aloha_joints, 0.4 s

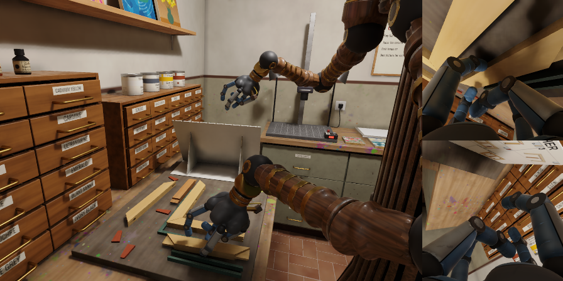R joints 87 64 -95 141 34 -91 64, 586 -392 1207, 59 -17 -79, 76 -22 61, 6, tips 0 34 122, 35 0 179, 0 60 179, -35 0 179. L joints 89 52 -133 125 11 -70 60, 510 263 907, 47 1 -88, -88 -3 -47, 6, tips 0 -35 121, 26 0 180, 0 -60 179, -30 0 179. Torso joints 546. Base. Camera 331 886 1423, 26 -92 -29, -96 -28 2
[1.562, 0.903, -2.316, 2.182, 0.199, -1.222, 1.055, 0.03, 0.000, -0.035, 0.121, 0.026, 0.000, 0.180, 0.000, -0.060, 0.179, -0.030, 0.000, 0.179, 1.510, 1.123, -1.664, 2.470, 0.597, -1.589, 1.116, 0.03, 0.000, 0.034, 0.122, 0.035, 0.000, 0.179, 0.000, 0.060, 0.179, -0.035, 0.000, 0.179, 0.546, 0.000, 0.000, 0.000]

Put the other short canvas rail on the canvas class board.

[1.561, 0.901, -2.316, 2.180, 0.197, -1.224, 1.056, 0.03, 0.000, -0.034, 0.121, 0.026, 0.001, 0.176, 0.000, -0.060, 0.179, -0.016, 0.001, 0.174, 1.510, 1.123, -1.664, 2.470, 0.598, -1.589, 1.116, 0.03, 0.000, 0.034, 0.121, 0.035, 0.000, 0.178, 0.000, 0.060, 0.179, -0.035, 0.001, 0.178, 0.546, 0.000, 0.000, 0.000]
